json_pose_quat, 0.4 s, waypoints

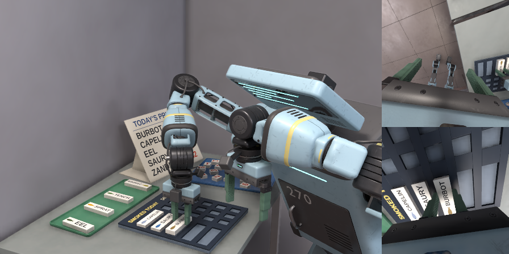R 375 -299 42, 0 -1 -100, -44 90 0, 33. L 428 62 249, 0 0 -100, 0 -100 0, 110. Base. Camera 1109 813 741, -55 -79 -28, -82 57 0
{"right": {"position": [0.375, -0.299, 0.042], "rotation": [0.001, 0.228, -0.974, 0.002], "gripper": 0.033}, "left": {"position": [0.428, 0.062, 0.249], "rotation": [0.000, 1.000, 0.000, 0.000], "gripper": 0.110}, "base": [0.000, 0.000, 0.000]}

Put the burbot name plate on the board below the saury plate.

{"right": {"position": [0.375, -0.299, 0.033], "rotation": [0.000, 0.228, -0.974, 0.003], "gripper": 0.027}}
